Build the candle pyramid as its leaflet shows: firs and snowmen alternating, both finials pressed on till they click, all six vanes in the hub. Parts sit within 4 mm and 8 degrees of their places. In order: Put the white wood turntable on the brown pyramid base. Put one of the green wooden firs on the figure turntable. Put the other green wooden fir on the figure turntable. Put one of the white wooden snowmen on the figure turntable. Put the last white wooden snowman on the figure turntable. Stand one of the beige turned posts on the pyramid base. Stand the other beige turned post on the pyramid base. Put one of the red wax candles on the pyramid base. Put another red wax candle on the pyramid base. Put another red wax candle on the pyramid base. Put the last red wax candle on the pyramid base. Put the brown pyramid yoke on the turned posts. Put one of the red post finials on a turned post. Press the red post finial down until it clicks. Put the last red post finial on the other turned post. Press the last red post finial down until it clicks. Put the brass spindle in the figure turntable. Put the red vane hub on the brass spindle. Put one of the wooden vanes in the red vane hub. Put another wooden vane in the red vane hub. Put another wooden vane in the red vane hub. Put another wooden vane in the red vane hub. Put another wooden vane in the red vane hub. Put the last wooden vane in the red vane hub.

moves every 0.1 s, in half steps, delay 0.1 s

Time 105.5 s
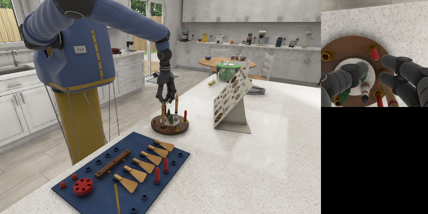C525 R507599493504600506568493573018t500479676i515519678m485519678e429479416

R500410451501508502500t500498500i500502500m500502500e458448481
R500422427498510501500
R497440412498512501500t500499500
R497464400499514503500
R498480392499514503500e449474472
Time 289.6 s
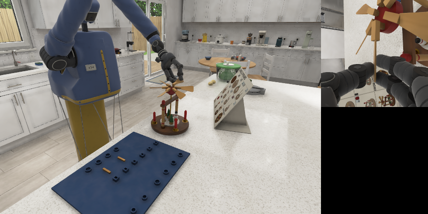C525 R525571493545558432456581539000t500490676i515509677m485510677e424443510

hold
hold
hold
hold
R497496502
hold
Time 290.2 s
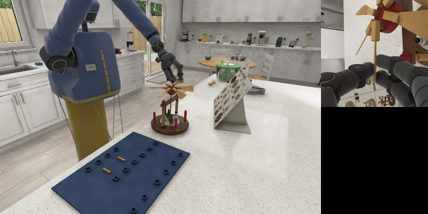C525 R525571493545558432456581539000t500490676i515509677m485510677e424443510

hold
R499498503
hold
R499502503500498500500
R497506502
R497508502500498500500
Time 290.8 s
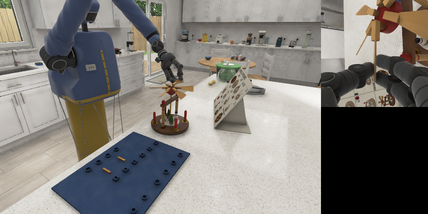C525 R525572493546558433456581539000t500490676i515509677m485510677e424443509

R497508502501498502500
hold
hold
R498498504
hold
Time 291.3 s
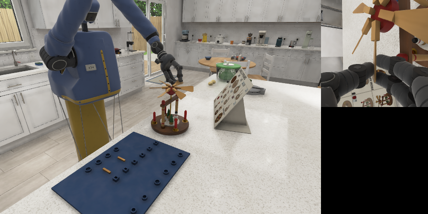C525 R524573493546559434455580539000t500490676i515509677m485510677e424444508

hold
hold
hold
Re505508482
Re508518465
Re512524453
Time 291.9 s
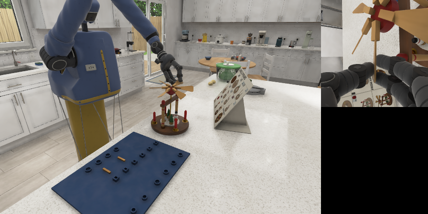C525 R524573494546559434455580539000t500490676i515509677m485510677e424445505

Re513528452
Re513524462
R499500506496500501500
R498500508493500500500
R498504511493500500500
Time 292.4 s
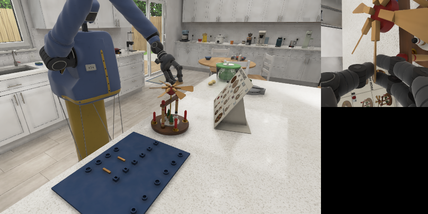C525 R524574494546558433454580538000t500490676i515509677m485509677e427449500

R500504510493500500500
R500504507491500501500e515504536
R498504508491500501500
R497504509491502501500
R497502507494502502500e521518502
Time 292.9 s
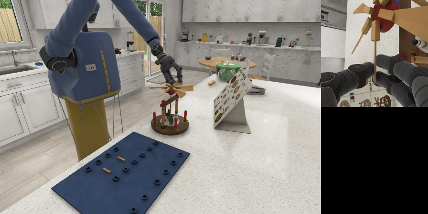C525 R524575495546554429454583532000t500490676i515509677m485509677e430450509

R499504506494500502500e523524487
R499502503496500501500e519524485
R498502504e513516494
R498498504497500499500
hold
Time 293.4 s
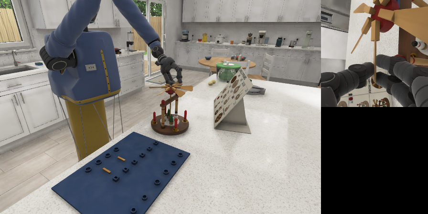C525 R524576496545551427453583530000t500490676i515509677m485510677e434453507

R498498504
hold
hold
hold
Rt500511495i500492497m500490496
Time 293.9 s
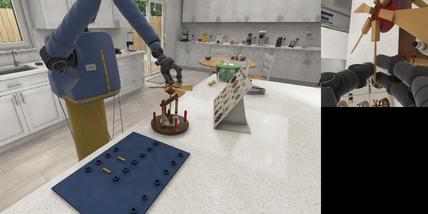C525 R524576496545551427453583529000t500490676i515510677m485510677e434453508

Rt500504498i500497499m500496498
Rt500499500i500501500m500501500
Rt500498500i500502500m500502500
Rt500497500i500503500m500503500
Rt500496500i500504500m500504500
Rt500491500i500508500m500508500
hold
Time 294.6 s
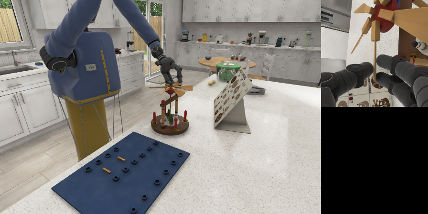C525 R524576496545551427453583529006t500485676i515513677m485514677e434453508

hold
hold
Ri500502500m500502500
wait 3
R497494509503498501500e492492503
R494488516504498502500e485482510
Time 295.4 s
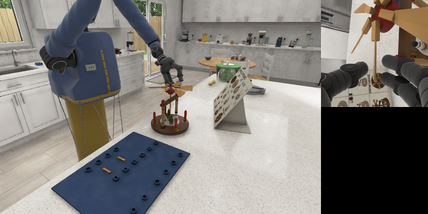C525 R524576496545551427453583529020t500478676i515521677m485521678e433452508

R491484523504496502500e482482505
R491484526505496504500e482484495
R494478526509496506500e472474498
R497470527514496510500e463470484
R500458529522494514500e453472457
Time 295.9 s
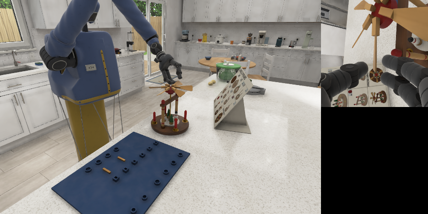C525 R522572502545557431449580532020t500478676i515521677m485521678e426446509

R505448528527494518500e451478432
R508442529531494520500e453486428
R509444530532494522500
R510446529529496521500
R509452528525496519500
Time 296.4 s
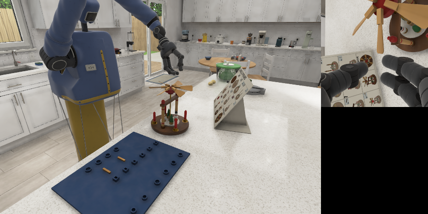C525 R524560510537578450435561546020t500478676i515521677m485521678e415441495

R508466522519496514500
R505478514513498508500
R500488507508500504500
R501494504
hold
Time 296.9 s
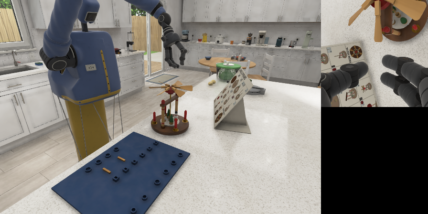C525 R525554513530587461430548553020t500478676i515521677m485521678e413442490

hold
hold
hold
hold
hold
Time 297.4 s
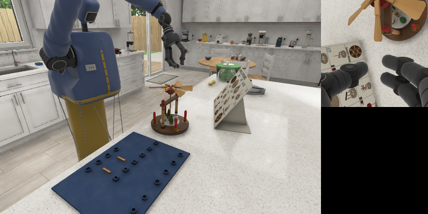C525 R525554513530587461430548553020t500478676i515521677m485521678e413442490

hold
hold
hold
hold
hold
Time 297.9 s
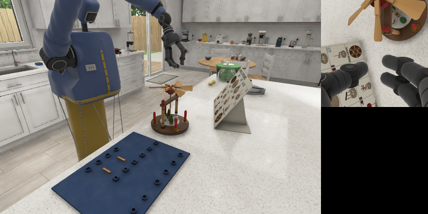C525 R525554513530587461430548553020t500478676i515521677m485521678e413442490

done
